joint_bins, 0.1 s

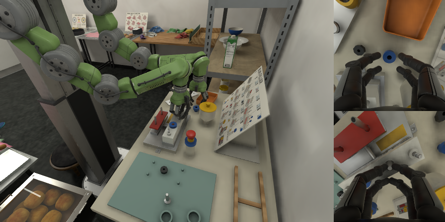R joints -34 27 3 74 131 132 106, 494 85 96, 0 0 -100, 50 87 0, 6, tips 18 -10 146, 18 13 147, -18 5 144, -18 -7 144. L joints 8 4 41 51 141 118 -48, 540 264 62, 0 0 -100, 100 0 0, 37, tips 18 27 146, 18 -27 146, -18 -26 146, -18 26 147. Torso joints 795. Camera 682 -530 633, -31 72 -62, 93 35 -5

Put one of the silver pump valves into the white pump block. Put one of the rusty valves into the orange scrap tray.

128 128 127 128 129 126 129 0 128 128 128 128 128 128 128 128 128 128 128 128 128 130 125 126 131 123 131 75 128 128 128 128 128 128 128 128 128 128 128 128 129
